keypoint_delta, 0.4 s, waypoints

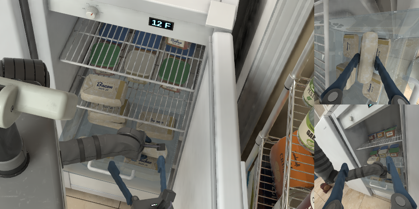R 41 1074 577, -29 9 95, 94 19 27, 124. L 80 1446 846, 26 86 43, -22 49 -84, 44. Camera 1596, 7 81 59, 100 -9 0

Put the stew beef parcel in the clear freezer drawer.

R500500500 L503520513491517467507484528
